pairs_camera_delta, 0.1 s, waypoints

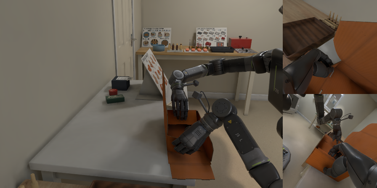R 201 111 1077, 1 100 -2, -1 -2 -100, 48, tips 15 16 124, 21 79 125, 4 80 125, -13 77 121, -27 79 109. L 135 189 859, -38 48 79, 64 -49 60, 0, tips 15 -41 124, 21 -53 124, 3 -54 125, -13 -52 122, -28 -51 109. Base. Camera 1330, -1 -94 -35

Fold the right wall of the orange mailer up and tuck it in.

R: position x=+0 y=+12 z=+6 rotation rx=+9.1 ry=-0.1 rz=-0.2 grip=-10 thumb thumb_x=+0 thumb_y=+6 thumb_z=-1 index index_x=+0 index_y=-5 index_z=-1 middle middle_x=+0 middle_y=-4 middle_z=-1 ring ring_x=+0 ring_y=-5 ring_z=+0 little little_x=+0 little_y=-5 little_z=+0 | L: position x=+2 y=+5 z=+3 rotation rx=+0.5 ry=+1.6 rz=-0.9 thumb thumb_x=+4 thumb_y=-40 thumb_z=-24 index index_x=-1 index_y=+20 index_z=-11 middle middle_x=+2 middle_y=+11 middle_z=-5 ring ring_x=+1 ring_y=+7 ring_z=-3 little little_x=+0 little_y=+0 little_z=+0 | base forward=+0 left=+0 turn_left=+0.0
